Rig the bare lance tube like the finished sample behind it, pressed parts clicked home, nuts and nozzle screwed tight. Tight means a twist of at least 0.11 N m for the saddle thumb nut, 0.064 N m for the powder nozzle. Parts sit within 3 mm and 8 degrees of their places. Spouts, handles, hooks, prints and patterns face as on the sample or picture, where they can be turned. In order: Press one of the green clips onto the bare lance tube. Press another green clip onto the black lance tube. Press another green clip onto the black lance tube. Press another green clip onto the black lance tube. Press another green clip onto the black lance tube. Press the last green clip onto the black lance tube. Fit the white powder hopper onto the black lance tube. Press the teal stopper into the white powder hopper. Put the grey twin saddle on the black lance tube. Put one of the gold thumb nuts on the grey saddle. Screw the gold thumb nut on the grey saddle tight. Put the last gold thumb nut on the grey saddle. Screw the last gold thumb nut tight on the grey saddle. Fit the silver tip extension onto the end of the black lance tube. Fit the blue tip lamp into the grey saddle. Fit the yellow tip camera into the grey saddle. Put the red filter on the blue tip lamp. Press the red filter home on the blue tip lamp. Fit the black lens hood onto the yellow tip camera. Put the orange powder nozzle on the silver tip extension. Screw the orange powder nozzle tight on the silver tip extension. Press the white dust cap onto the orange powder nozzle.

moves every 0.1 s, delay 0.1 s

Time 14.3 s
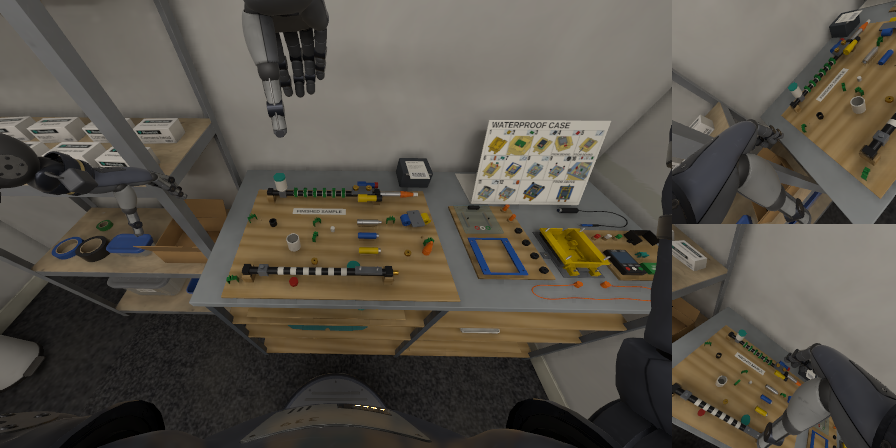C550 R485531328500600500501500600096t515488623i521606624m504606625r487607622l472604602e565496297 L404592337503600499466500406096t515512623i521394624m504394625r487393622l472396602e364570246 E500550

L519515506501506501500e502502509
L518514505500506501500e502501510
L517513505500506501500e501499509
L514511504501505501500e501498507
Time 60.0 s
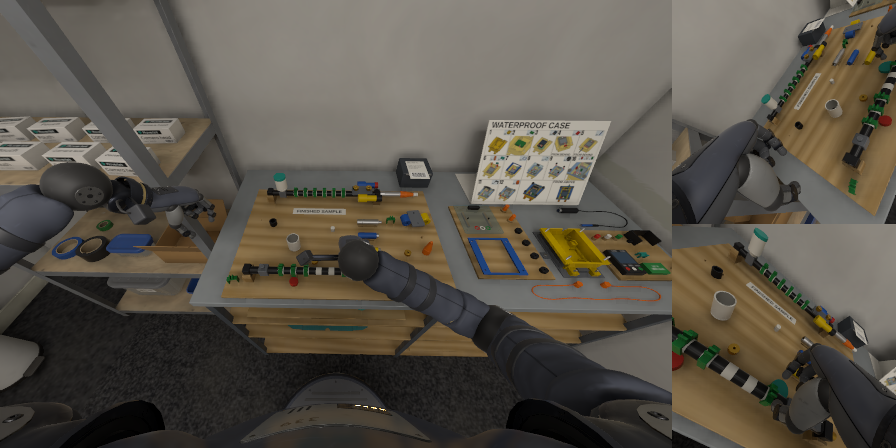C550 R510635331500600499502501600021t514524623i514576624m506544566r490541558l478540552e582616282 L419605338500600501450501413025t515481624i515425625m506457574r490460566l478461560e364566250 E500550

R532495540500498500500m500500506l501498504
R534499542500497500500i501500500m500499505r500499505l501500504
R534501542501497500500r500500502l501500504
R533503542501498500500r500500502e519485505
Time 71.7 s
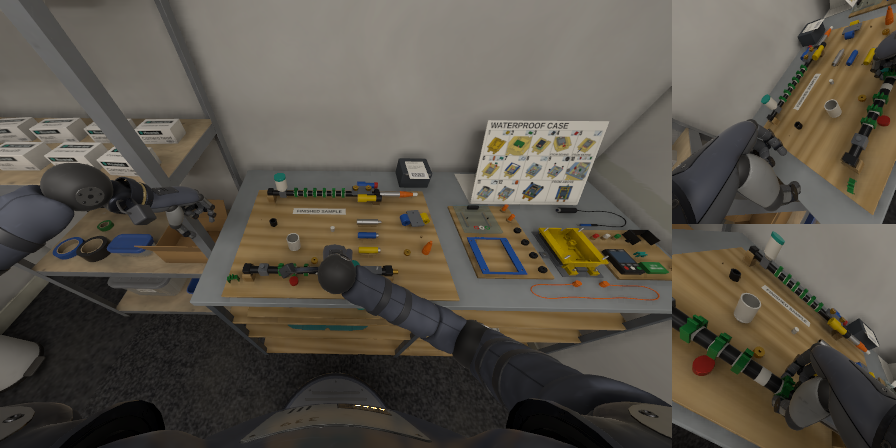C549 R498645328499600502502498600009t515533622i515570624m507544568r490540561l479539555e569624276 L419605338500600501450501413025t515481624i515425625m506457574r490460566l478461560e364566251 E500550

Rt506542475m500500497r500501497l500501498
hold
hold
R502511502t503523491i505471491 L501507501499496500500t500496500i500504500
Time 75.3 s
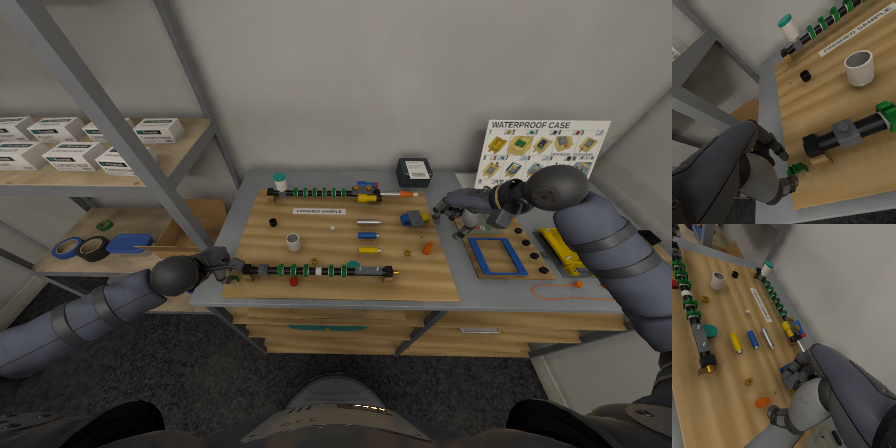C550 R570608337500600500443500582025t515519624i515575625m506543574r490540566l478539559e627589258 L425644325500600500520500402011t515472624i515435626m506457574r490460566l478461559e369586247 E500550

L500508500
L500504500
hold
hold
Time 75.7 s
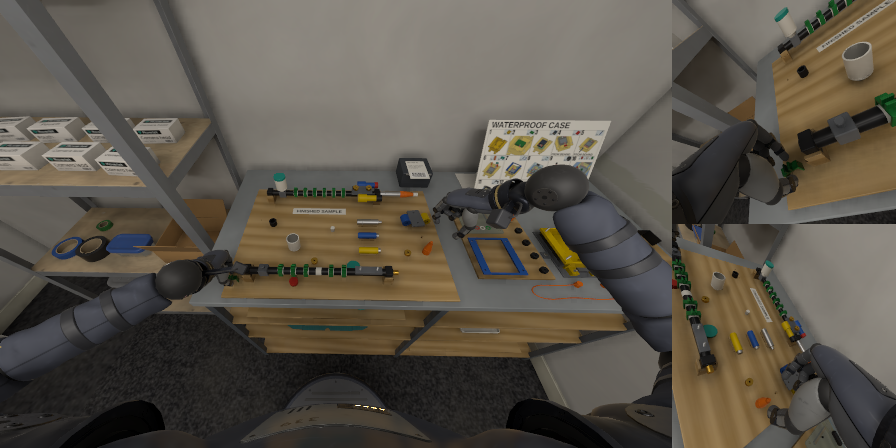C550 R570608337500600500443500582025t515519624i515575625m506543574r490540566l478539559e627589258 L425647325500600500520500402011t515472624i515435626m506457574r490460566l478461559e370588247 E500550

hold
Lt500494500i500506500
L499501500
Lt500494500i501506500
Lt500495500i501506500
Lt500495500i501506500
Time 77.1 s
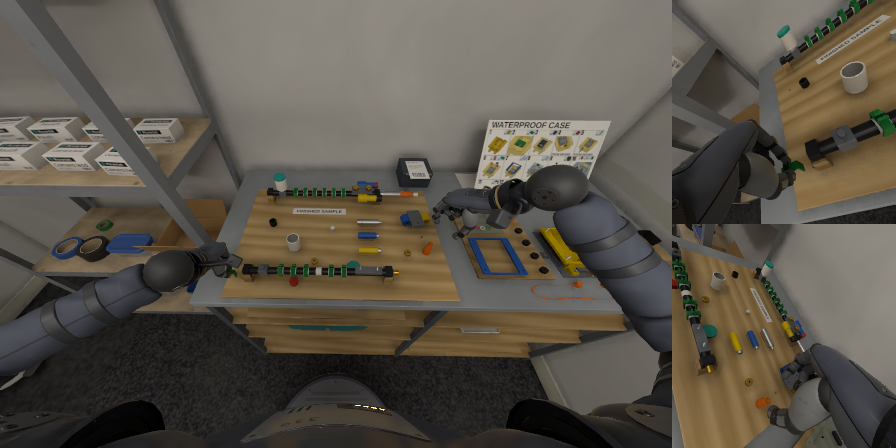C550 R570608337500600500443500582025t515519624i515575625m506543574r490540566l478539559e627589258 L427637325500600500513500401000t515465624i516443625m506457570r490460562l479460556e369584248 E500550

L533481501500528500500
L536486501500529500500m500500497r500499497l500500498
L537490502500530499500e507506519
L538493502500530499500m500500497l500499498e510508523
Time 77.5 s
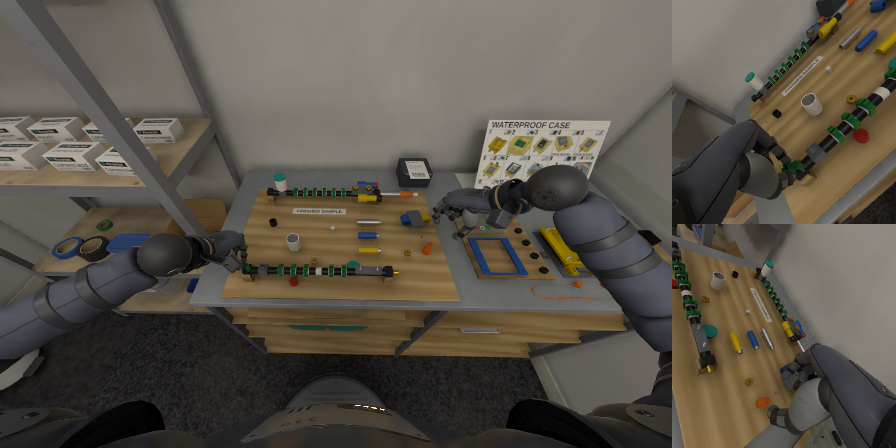C550 R570608337500600500443500582025t515519624i515575625m506543574r490540566l478539559e627589258 L441628326500600500474500403000t515464624i516443626m507456567r490460559l479460554e370583254 E500550

L538495502500530500500m500500497r499499498l500499498
L538498502500530500500
L538499502500530499500
L538501502500529499500t501488497m500499499r500499499l500499499
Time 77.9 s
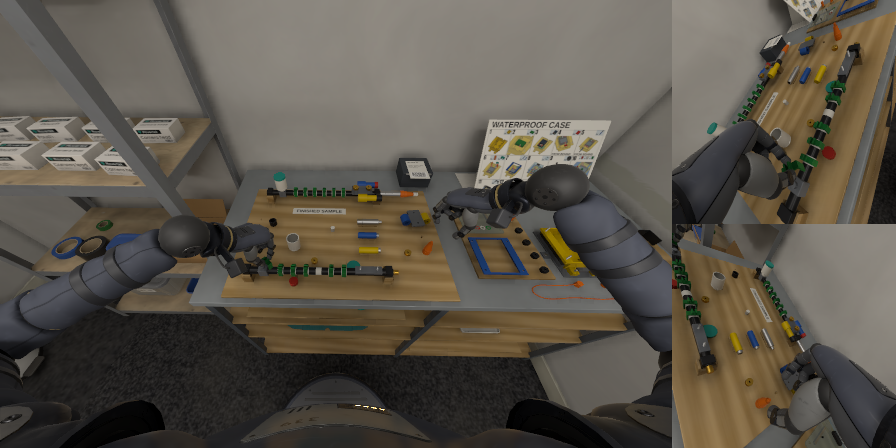C550 R570608337500600500443500582025t515519624i515575625m506543574r490540566l478539559e627589258 L457625327500600500435500424000t515464624i516443626m507456564r490459557l478460552e375588264 E500550

L538503502500529500500
L537506502500530500500
L536508502500530500500
L534510501500529499500
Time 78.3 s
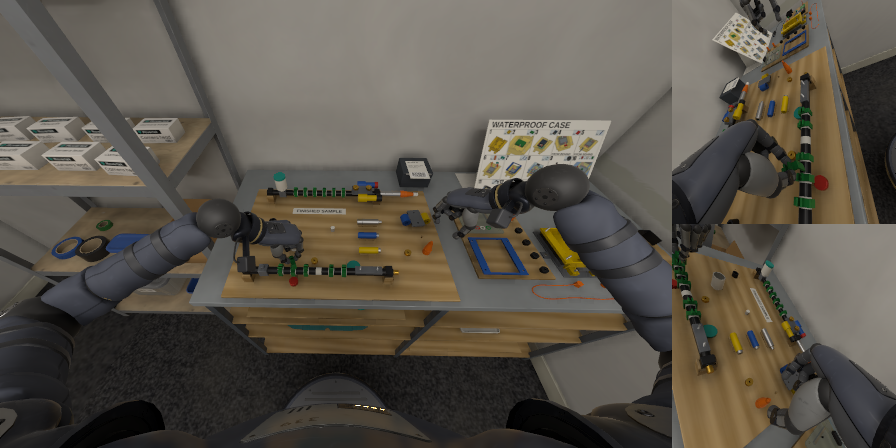C550 R570608337500600500443500582025t515519624i515575625m506543574r490540566l478539559e627589258 L476627327500600499406500465000t515465625i516443626m507455563r490458556l478459551e389594281 E500550

L531512501500526499500
L522511501501520500500
L514509500501513500500
L506504500500506499500
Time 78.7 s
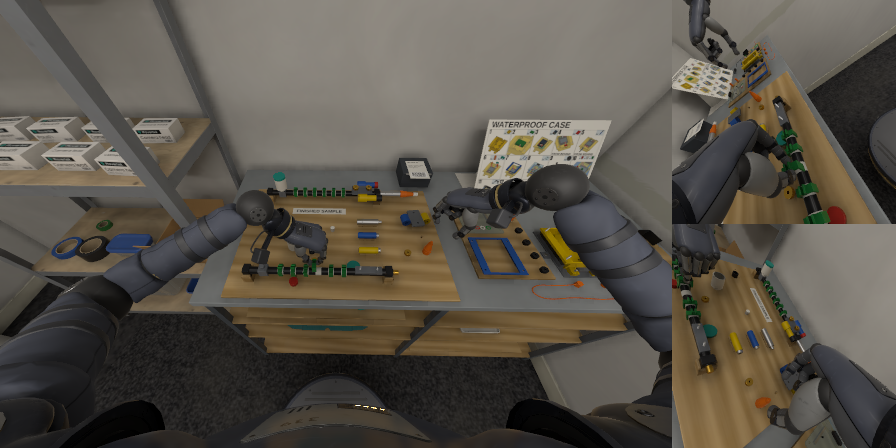C550 R570608337500600500443500582025t515519624i515575625m506543574r490540566l478539559e627589258 L487632328500600500400500499000t515465625i516443626m507455563r490458556l478459551e399597288 E500550

R499499499 L501501500
L499500500500500500500
hold
L500500500
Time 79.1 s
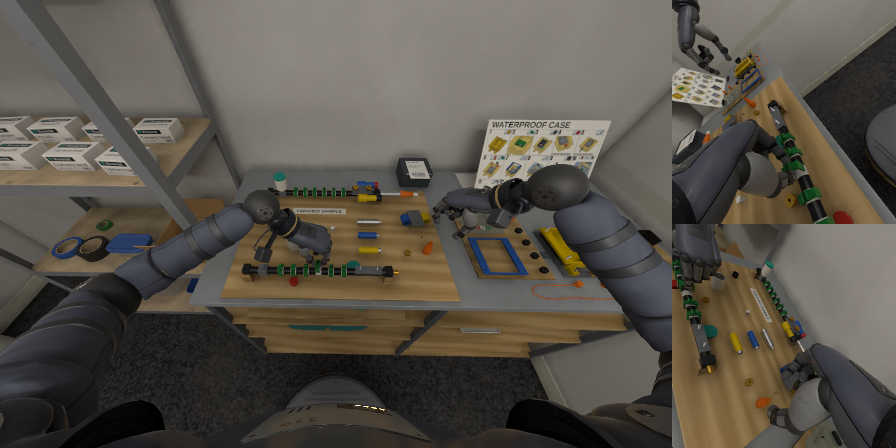C550 R570608337500600500443500582025t515519624i515575625m506543574r490540566l478539559e627589258 L489633328500600499400500503000t515465625i516443626m507455563r490458556l478459551e400597289 E500550

L500501501500499500500
L500502501500498499500
L499505500500497499500
L499508500500497499500
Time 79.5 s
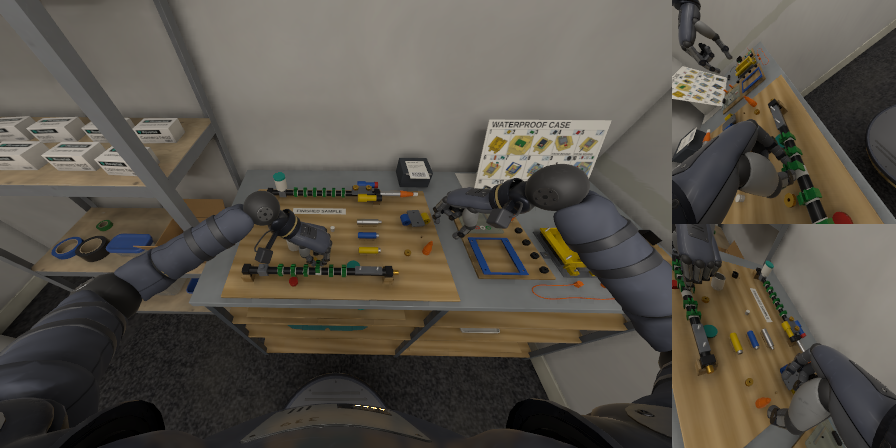C550 R570608337500600500443500582025t515519624i515575625m506543574r490540566l478539559e627589258 L488634328501600499400501500000t515465625i516443626m507455563r490458556l478459551e399598288 E500550

L500511500
L500512500
L500509500
L500506500
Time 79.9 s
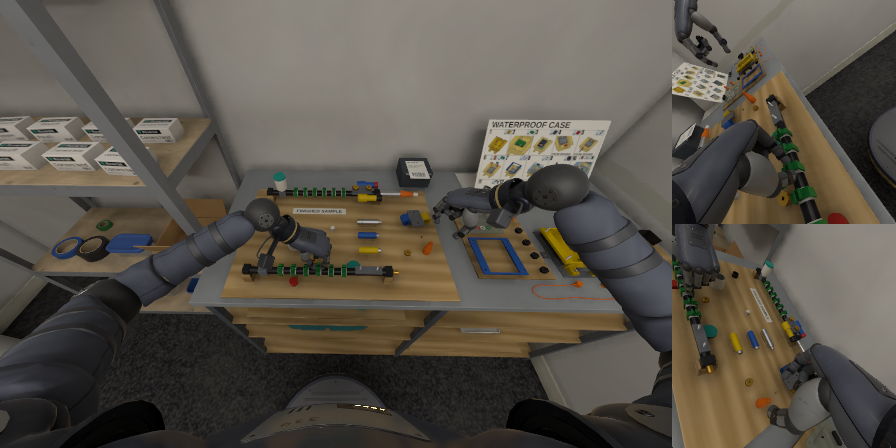C550 R570608337500600500443500582025t515519624i515575625m506543574r490540566l478539559e627589258 L488638328502600499400502499000t515465625i516443626m507455563r490458556l478459551e399600287 E500550

hold
hold
hold
Lt502491497i502509497r500499500
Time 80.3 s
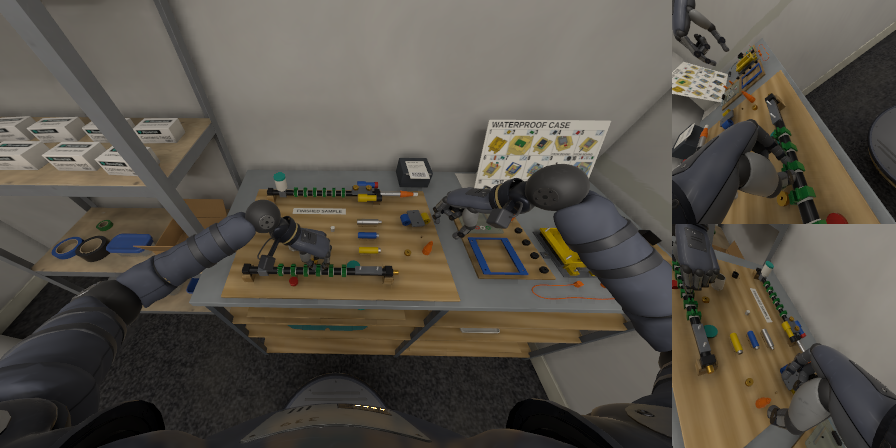C550 R570608337500600500443500582025t515519624i515575625m506543574r490540566l478539559e627589258 L489639328502600499400502499000t515465625i516443626m507455563r490458556l478459551e399600286 E500550

L500500500t501497499i501503499r500499500
Lt500501500i500499500r500501500
Lt500502500i499498500r500501500
Lt500504500i499497500
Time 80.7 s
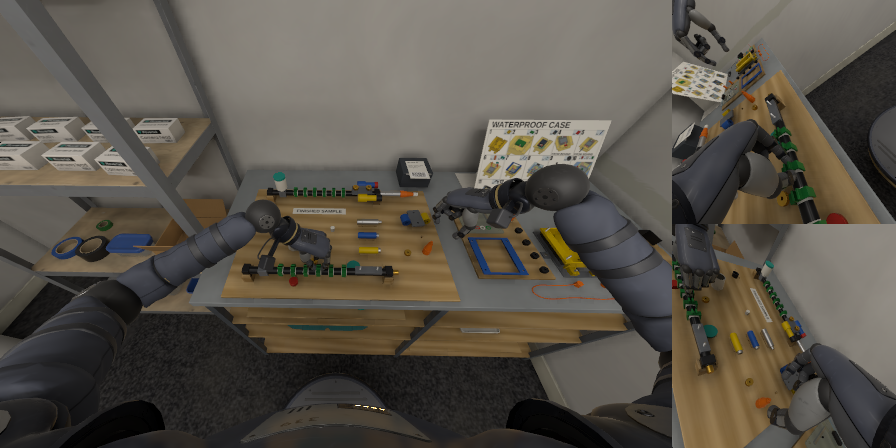C550 R570608337500600500443500582025t515519624i515575625m506543574r490540566l478539559e627589258 L489639328502600499400502499002t515465625i516441626m507455563r490458556l478459551e399600286 E500550

L499499500t500505500i499496500
L499496500500499500500t500513500i499489500m500501505r500500503l500501504
L500492500500498500500t500514500i499486500m500501504r500501503l500501503
L500489500500493500500m500501508r500501507l501502506
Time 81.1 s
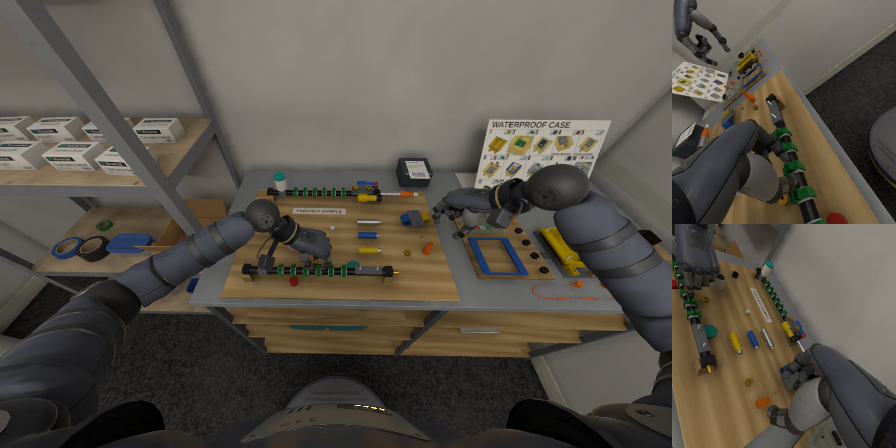C550 R570608337500600500443500582025t515519624i515575625m506543574r490540566l478539559e627589258 L488638328502600499400502498013t515474625i515434626m507456565r490458557l478459553e399600286 E500550

L500488500500488500500l500500503
L500492499500481500500m500500506l500500503
L500497499500476500500r500501503l500500502
L500500499500473500500t500499500r500500502
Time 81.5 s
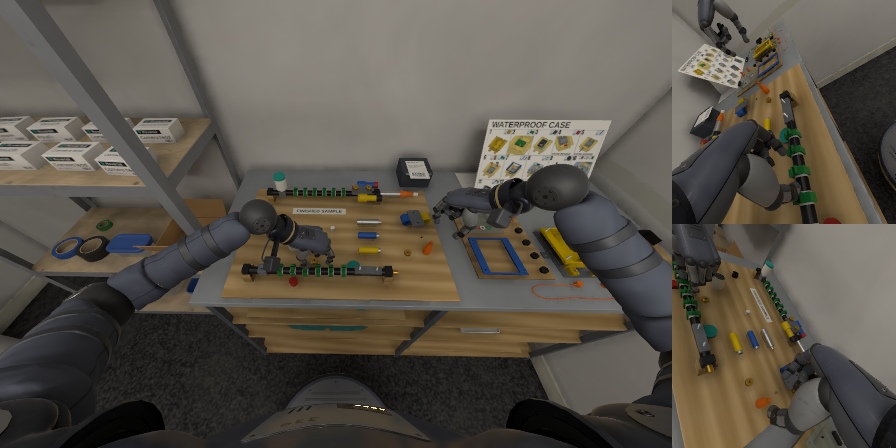C550 R570608337500600500443500582025t515519624i515575625m506543574r490540566l478539559e627589258 L488634328502600500404502471026t515482625i515425626m507457573r490459564l478460557e397600284 E500550

L500501500500472500500t500499500m499500501r500500502
L501501500500472500500l501500501
L501501500499472501500r500500501
L500501499499472501500m500500501
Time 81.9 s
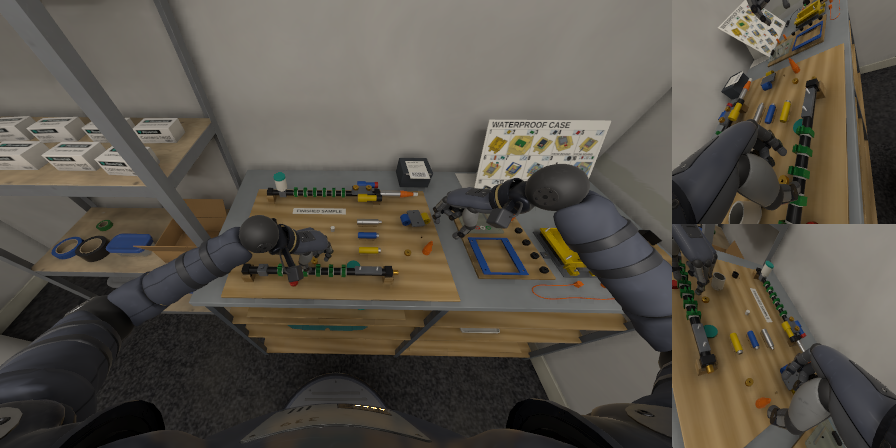C550 R570608337500600500443500582025t515519624i515575625m506543574r490540566l478539559e627589258 L489634328502600500421501439025t515481625i515425626m506457574r490460565l479460559e397604281 E500550

L500501500500472501500l500501501
L500501500500472501500
L501500500500472500500
L501501500500472500500
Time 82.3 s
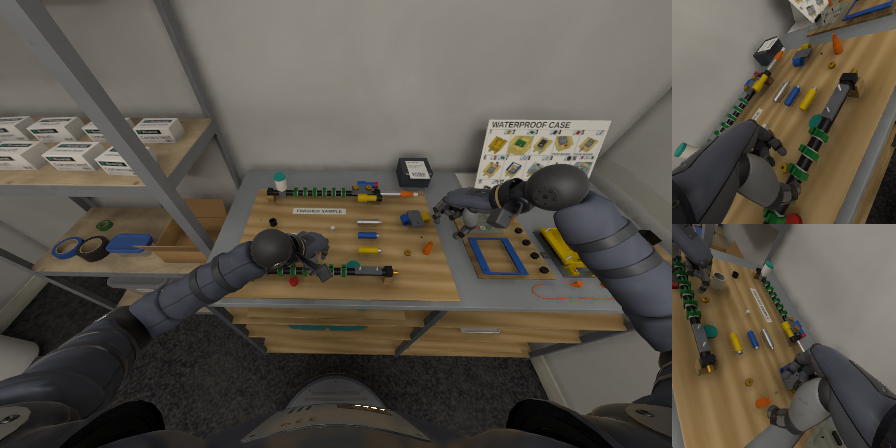C550 R570608337500600500443500582025t515519624i515575625m506543574r490540566l478539559e627589258 L488635328501600500453500412025t515481625i515425626m506457574r490460566l479461560e404610278 E500550

L500502499500473501500
L500504499500476501500
L501508500500481501500
R500500500 L500513500500488501500
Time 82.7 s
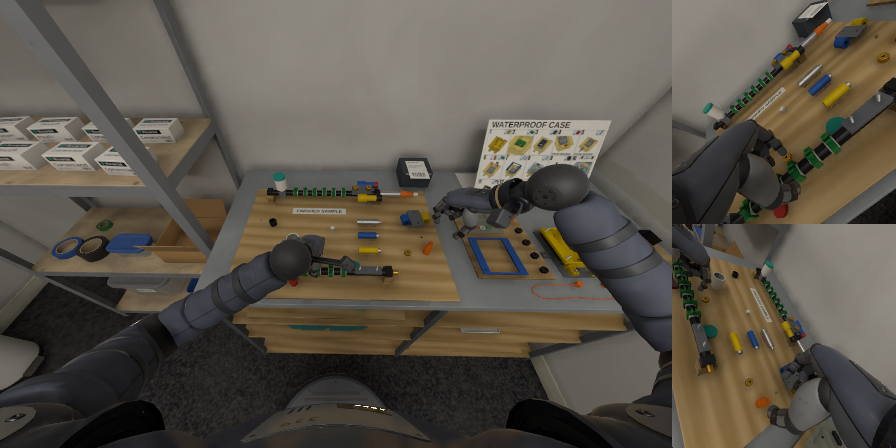C550 R570608337500600500443500582025t515519624i515575625m506543574r490540566l478539559e627589258 L489637328501600500492500400025t515481625i515425626m506457574r490460566l479461560e415618277 E500550

L500516500500495501500
L500514500500498500500
L500510500
hold
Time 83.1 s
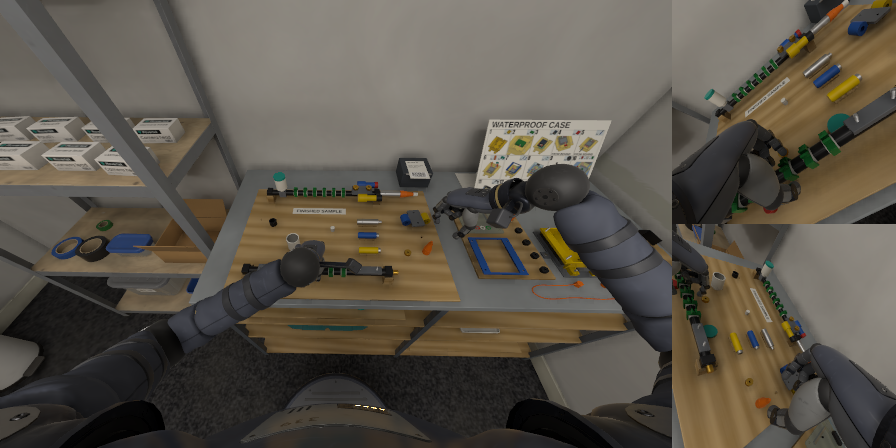C550 R570608337500600500443500582025t515519624i515575625m506543574r490540566l478539559e627589258 L489642328500600500498500400025t515481625i515425626m506457574r490460566l479461560e417620275 E500550

hold
L500500500
hold
Lt500495500i500507500
L499501500i500508500
L498501500t500495500i500508499
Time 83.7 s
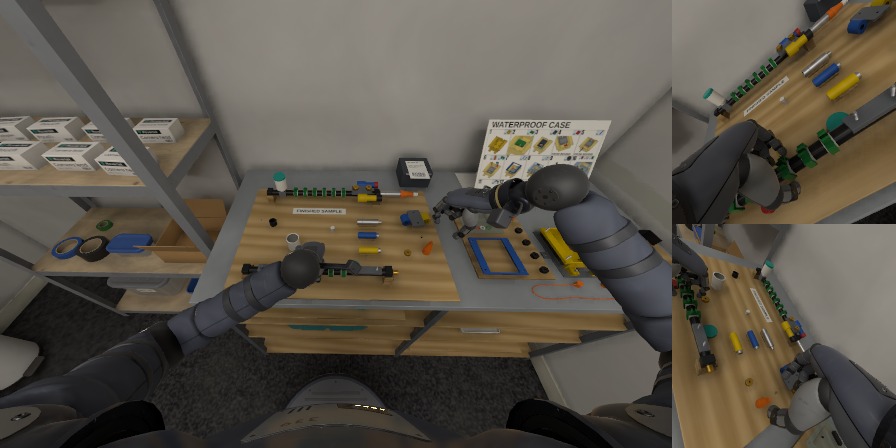C550 R570608337500600500443500582025t515519624i515575625m506543574r490540566l478539559e627589258 L489643328500600500498500400024t515480625i515426626m506457574r490460566l479461560e416620274 E500550

Lt500495500i501508499
L500500500t500495500i501507500
Lt500495500i500501500
L500500499t501490498i501510497m500500499
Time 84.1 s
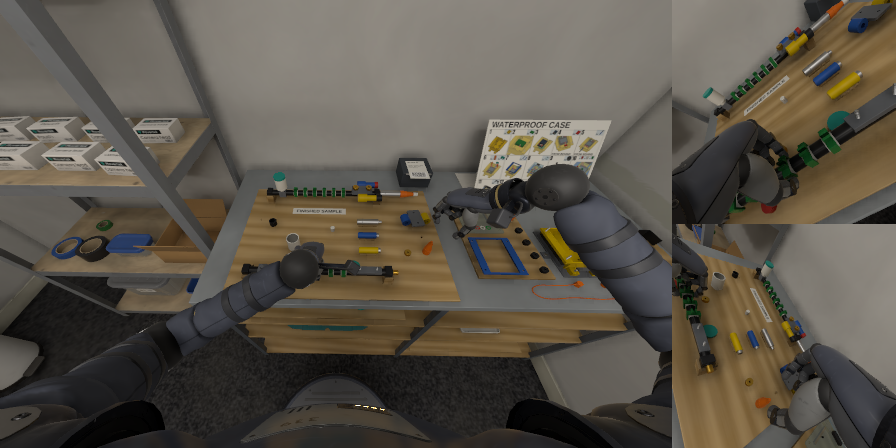C550 R570608337500600500443500582025t515519624i515575625m506543574r490540566l478539559e627589258 L488643328500600500498500400014t515475625i515434626m506457574r490460566l479461560e416620274 E500550

L500501498t503470489i505530487m500500497r500500497l501499498
L500502499t506454476i509545473
L500505498t507451471i511549468m500500497l501500497
L499507498t507451471i512550467m500500497r500500497l501500497
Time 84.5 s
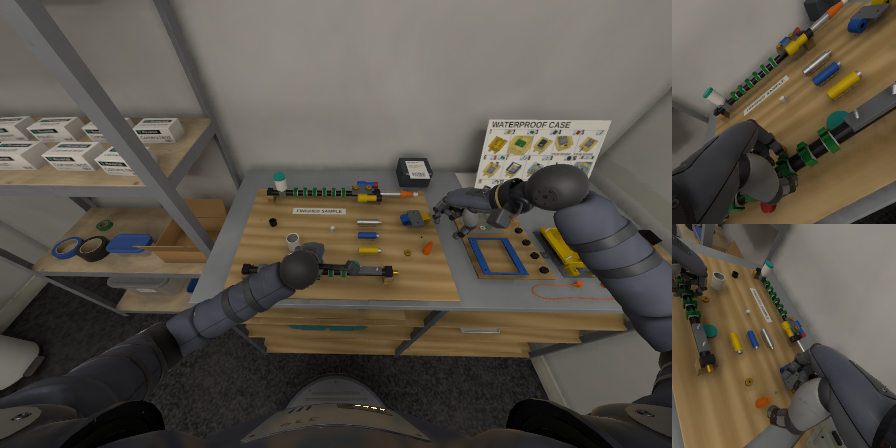C550 R570608337500600500443500582025t515519624i515575625m506543574r490540566l478539559e627589258 L488643328500600500498500400011t515472624i515434625m506457572r490460564l479461558e416620274 E500550

L499510499t507453472m500500497r500500497
L499513501500500501500t506457475i512554466m500500497l500500498
L498515502t507457473i512554468m500500497r500500497l500500498
L498517502e496499497
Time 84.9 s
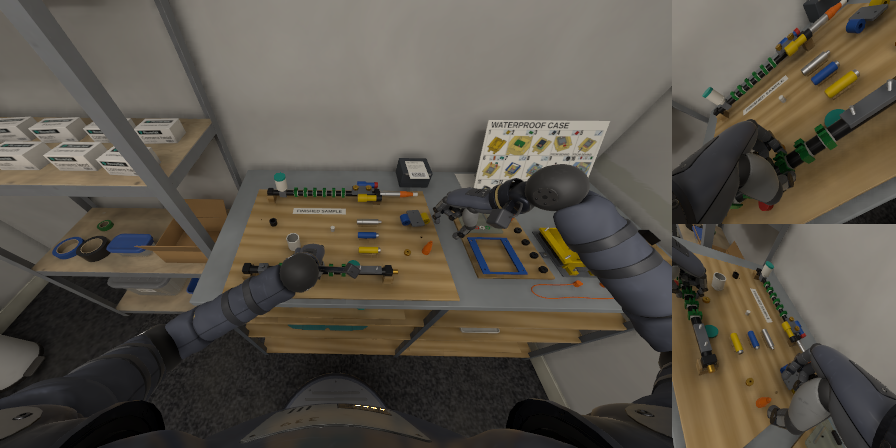C550 R570607338500600501443499582025t515519624i515575625m506543574r490540566l478539559e627589259 L488644328501600502497502400008t515466622i514429624m506457568r490460561l479461555e415620274 E500550

R500501503499500500500 L498518502i512554470m500500497r500499497l500499498
L498518503
Lt507458474m500500497l500499498
R500502505 Lm500499498r499499498
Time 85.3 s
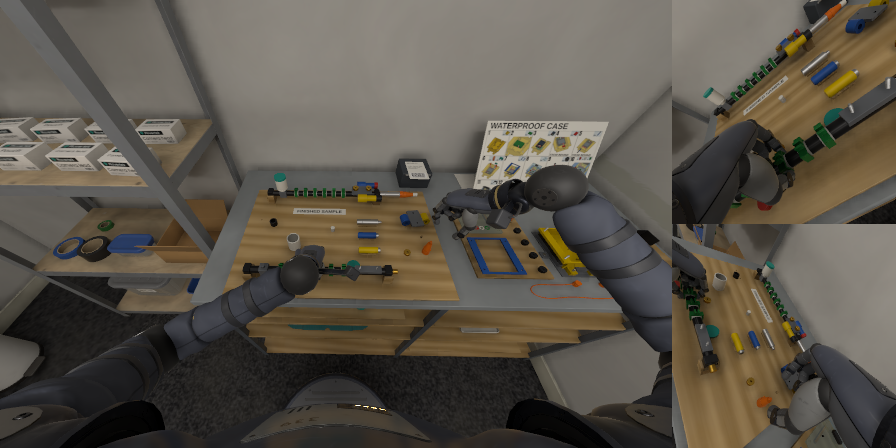C549 R570608338500600500443500582025t515519624i515575625m506543574r490540566l478539559e627589259 L488645328501600503497503400007t515465622i514428624m506456565r491459558l479460552e415620274 E500550

hold
hold
L498513503t505467483i509545481r500499500l500499500
L499509502t501488496i502517497r501500500
L500506501t500501500i500499500l500500501
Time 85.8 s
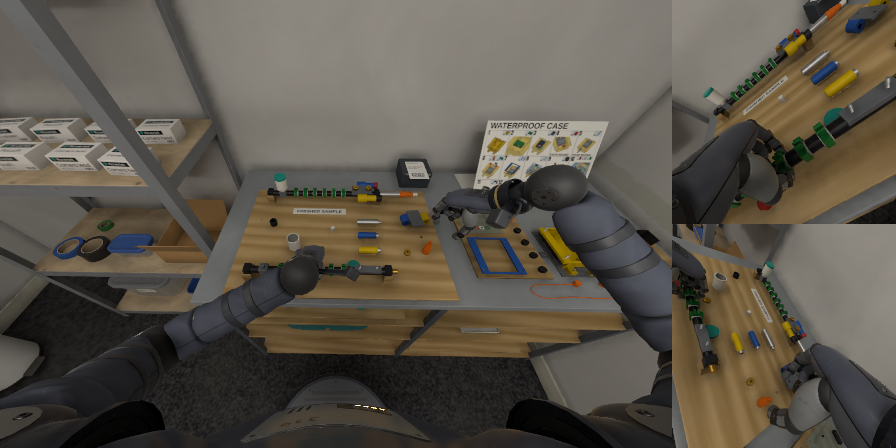C549 R570608338500600500443500582025t515519624i515575625m506543574r490540566l478539559e627589259 L488645328501600502497503400008t515465622i514428624m506456563r490458556l478459551e415620274 E500550

L500503500t500501500i500497500r500501500l500501500
L500500499t500502500i500496500
L500495500t500503500i500496500
L500488500t500512501i500495500m500501505r500501504l500500502
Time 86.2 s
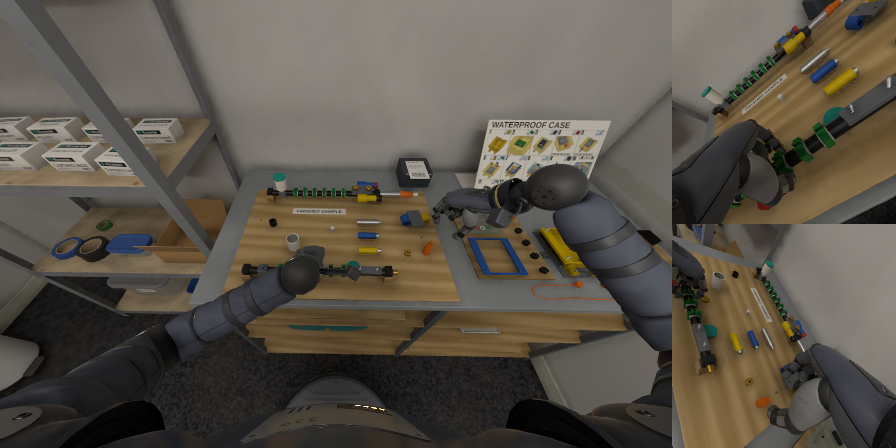C550 R570608337500600500443500582025t515519624i515575625m506543574r490540566l478539559e627589258 L488645326500600500497500400013t515469622i514425624m506456563r490459557l478460552e415620273 E500550

L500482500m500500506l501501505
L500480501t501509502i501500501m500500506r500500507
L500480500i501503501m500500506r500500505
L500484500t500502501i500504501m500501505r500500504l500500502
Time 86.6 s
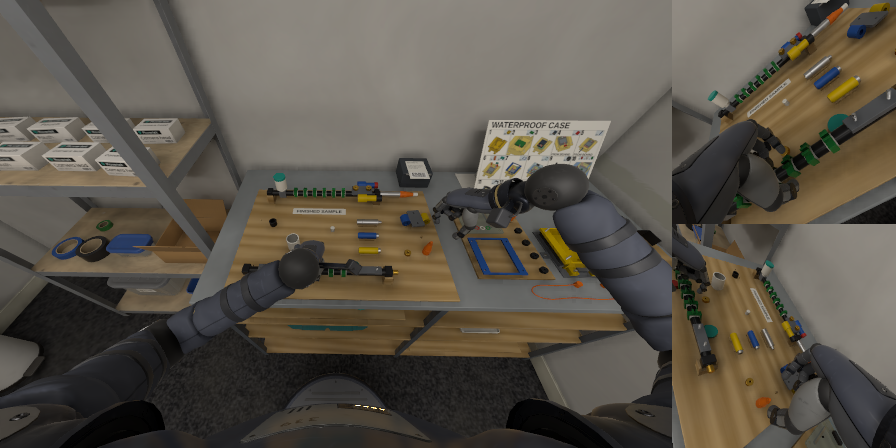C550 R570608337500600500443500582025t515519624i515575625m506543574r490540566l478539559e627589258 L488638327500600500498500400026t515479623i514421625m506456569r490460561l479461556e417619275 E500550

L499489500i500503500l500500502
L500494500m500500502r500500502
L500498500l500500502
hold
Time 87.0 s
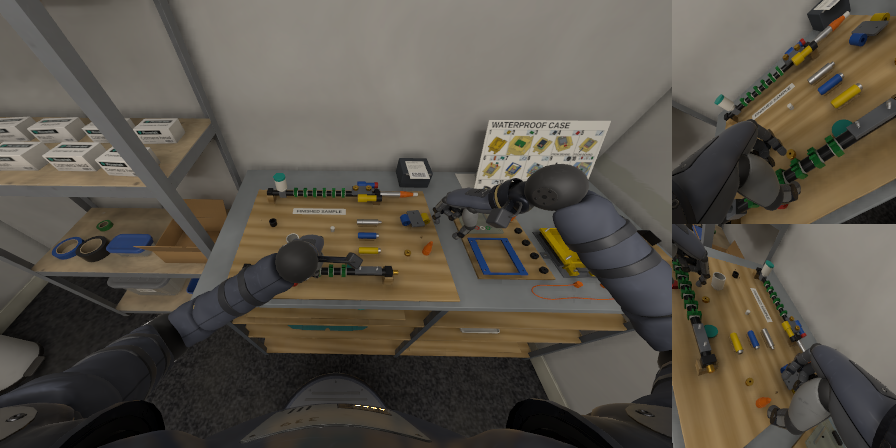C550 R570608337500600500443500582025t515519624i515575625m506543574r490540566l478539559e627589258 L488633327500600500497500400025t515481624i515425625m506457574r490460565l479461558e418618278 E500550

hold
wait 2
Lt500503500i501495501m500500504
Lt500513502i501486502m499497521
Lt500523500i504479501m498476542
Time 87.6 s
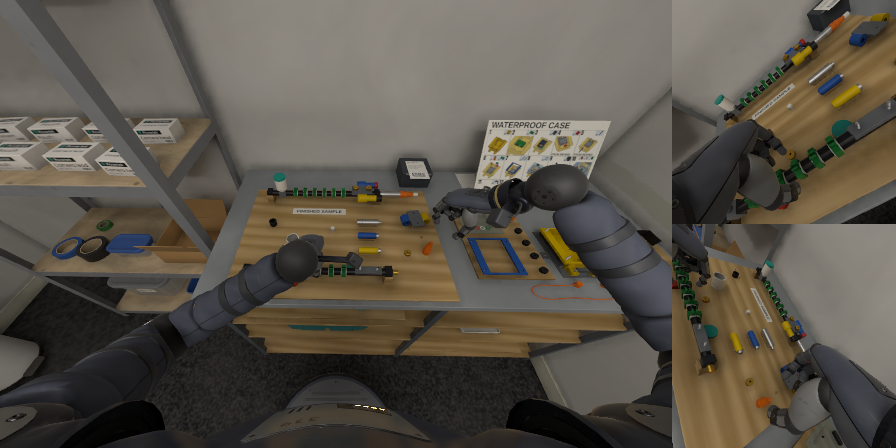C550 R570608337500600500443500582025t515519624i515575625m506543574r490540566l478539559e627589258 L488633327500600500497500400027t515482624i515423626m506457576r490460566l478461559e418618278 E500550

Lt500527498i506476498m500445545
Lt500520497i506482497m501446530
Li505490498m502458510
Lm501481500
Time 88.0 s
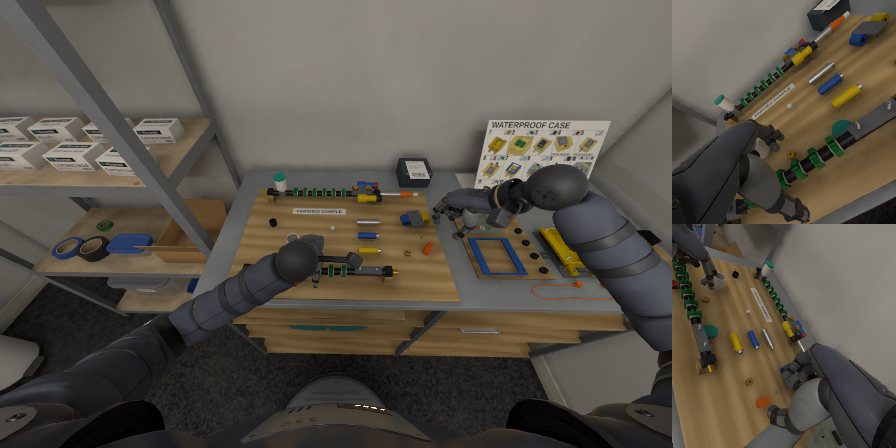C550 R570608337500600500443500582025t515519624i515575625m506543574r490540566l478539559e627589258 L488633327500600500497500400096t515512623i522395624m506402626r490460566l478461559e418618278 E500550

hold
Lt500496501i501504501m500505500
L499499501t500488501i500512501m500512500
L497497504t500486501i500512501m500512500
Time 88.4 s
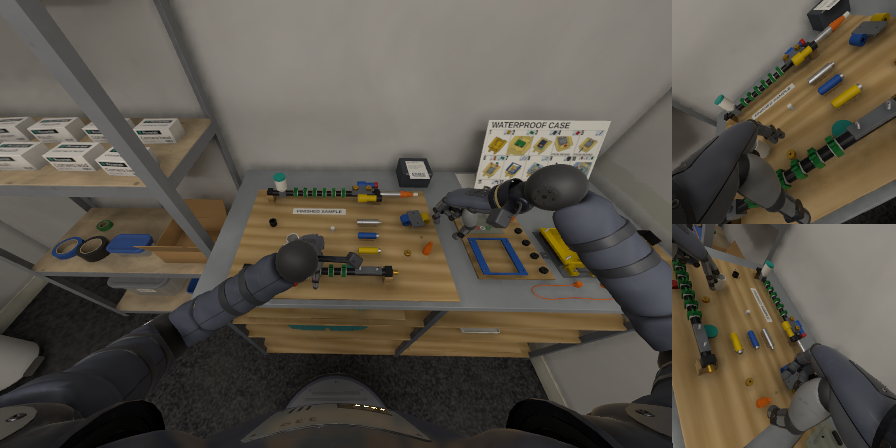C550 R570608337500600500443500582025t515519624i515575625m506543574r490540566l478539559e627589258 L488633327500600500497500400093t515508624i524400626m506400625r490460566l478461559e418618278 E500550

L493496509t500487501i500511500m500512500
L490495513t500488500i500510500m500512500
L487495517t500489500i500511500m500512500e489492506
L484497520t500493500i500502500m500502500
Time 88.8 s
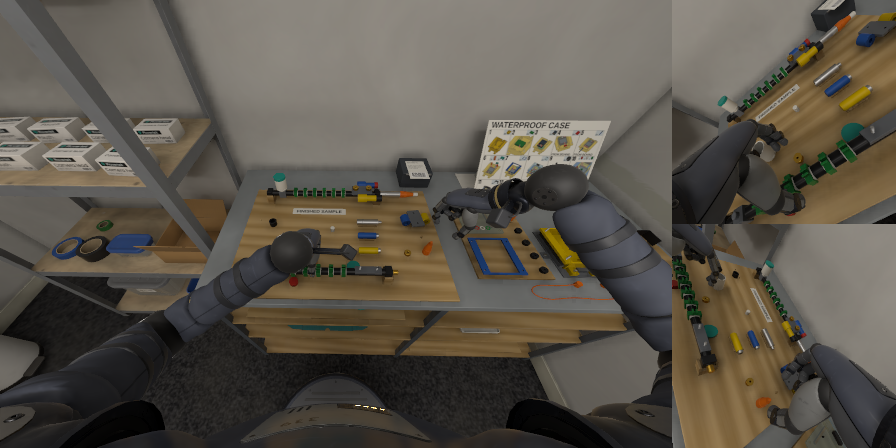C550 R570608337500600500443500582025t515519624i515575625m506543574r490540566l478539559e627589258 L485631331500600500497500400066t515494625i523412626m506413625r490460566l478461559e416617279 E500550

L482499523t501476497i500510499m500510498r500500498l501500498
L481500524t500497500i500501500m500502500r499500500l501500500
L481502525t502479497i499513499m500513498r500500498l500500499
L481504525t500510501i500499500m500498501r500500501l500500501
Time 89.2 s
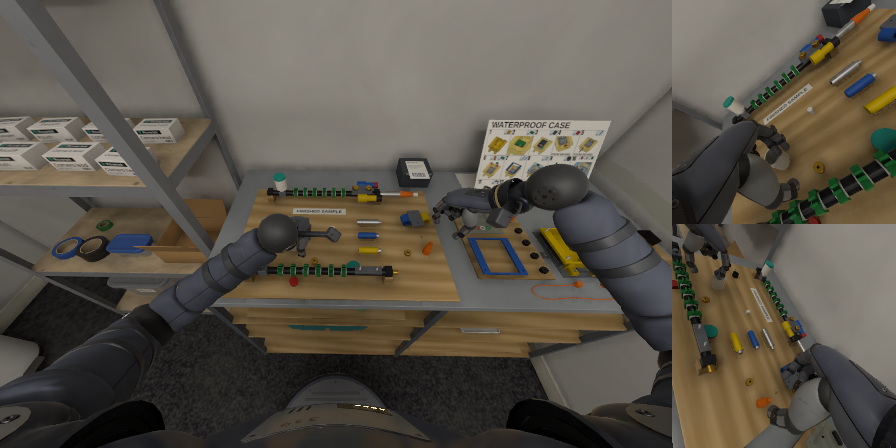C550 R570608337500600500443500582025t515519624i515575625m506543574r490540566l478539559e627589258 L476631343500600500497500400043t515479624i523420625m506422625r490460565l479461559e410613281 E500550

L482506523m500497501
L483507521
L486508518
L489508514
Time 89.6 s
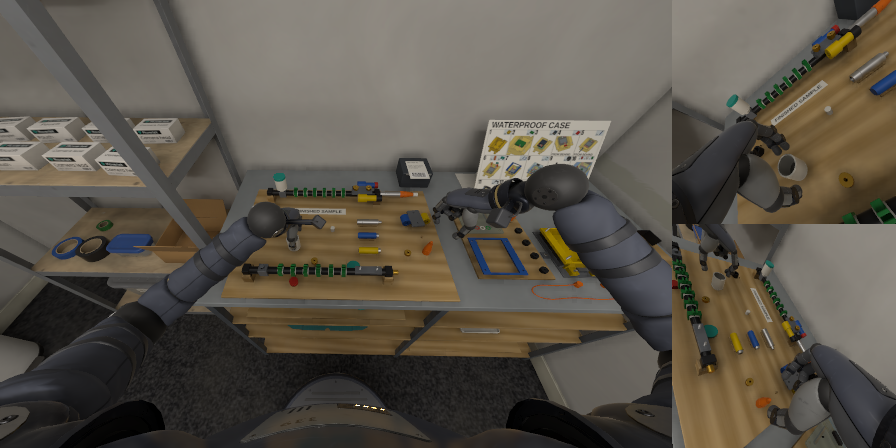C550 R570608337500600500443500582025t515519624i515575625m506543574r490540566l478539559e627589258 L469634352500600500497500400052t515487625i523419625m506419626r490460566l479461559e407611281 E500550

L493506509
L496505505
L498503502500500500500
L499501501
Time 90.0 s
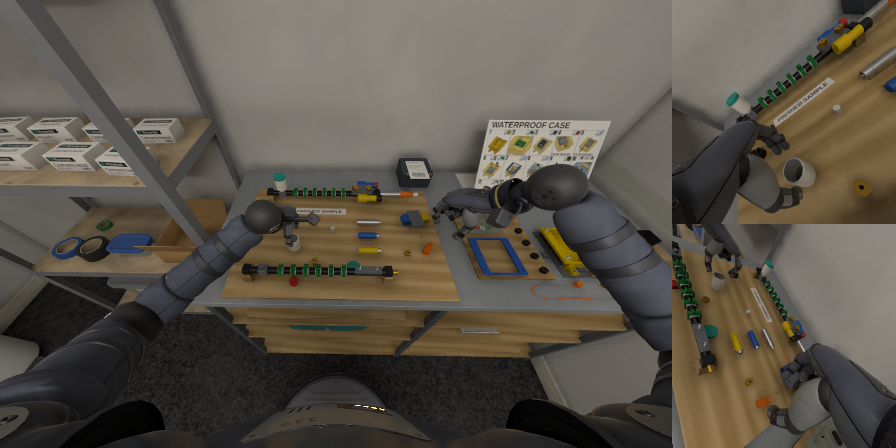C550 R570608337500600500443500582025t515519624i515575625m506543574r490540566l478539559e627589258 L467636355500600500497500400053t515487625i523419625m506419626r490460566l479461559e406610281 E500550

hold
hold
L500503499
L500508499
L500514499
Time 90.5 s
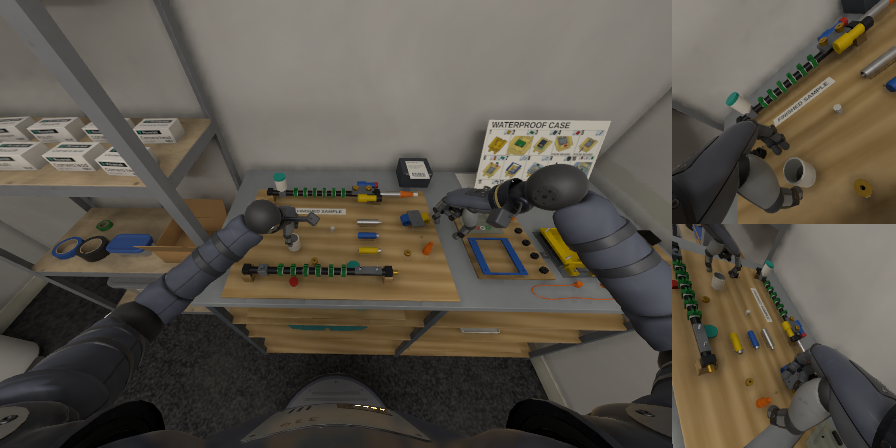C550 R570608337500600500443500582025t515519624i515575625m506543574r490540566l478539559e627589258 L467637355500600500497500400053t515487625i523419625m506419626r490460566l479461559e406611280 E500550

L501516500
L501514500
L500510500
L500505500
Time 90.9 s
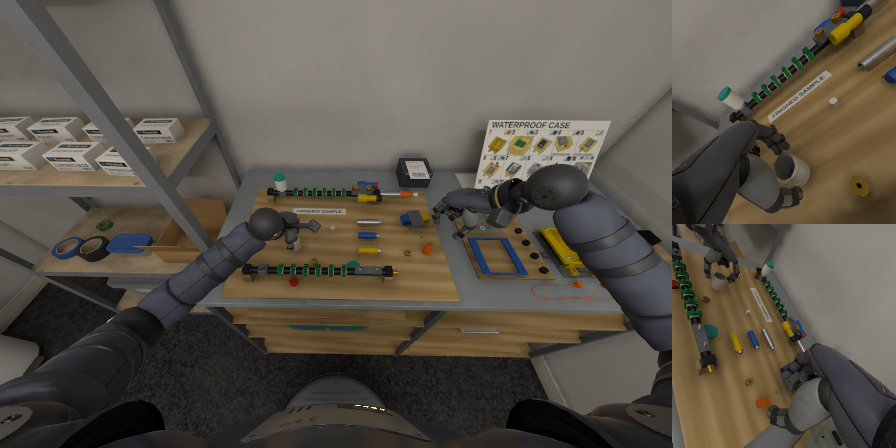C550 R570608337500600500443500582025t515519624i515575625m506543574r490540566l478539559e627589258 L467644355500600500497500400053t515487625i523419625m506419626r490460566l479461559e407612278 E500550

hold
hold
hold
L499501499t500490500i500508500m500509500
Lt500487500i500512500m500512500
